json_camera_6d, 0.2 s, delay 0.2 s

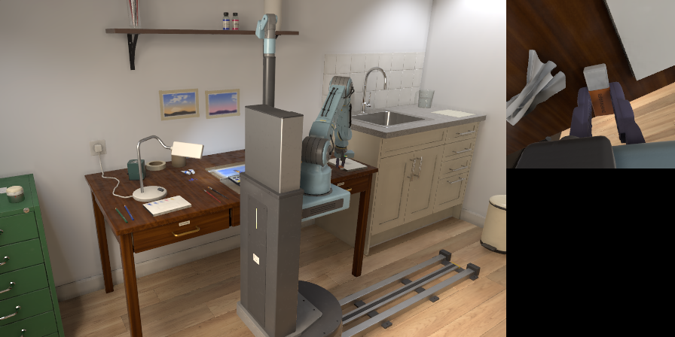R 480 -17 2162, -4 90 44, 99 -4 17, 21. Base. Camera 731, 1 -94 -33
{"arm": {"position": [0.480, -0.017, 2.162], "rotation": [-0.165, -0.443, 0.881, 0.985, -0.039, 0.165], "gripper": 0.021}, "base": [0.000, 0.000, 0.000]}

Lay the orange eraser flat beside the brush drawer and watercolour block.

{"arm": {"position": [0.431, -0.049, 2.112], "rotation": [0.128, -0.441, 0.888, 0.992, 0.051, -0.117], "gripper": 0.011}, "base": [0.000, 0.000, 0.000]}
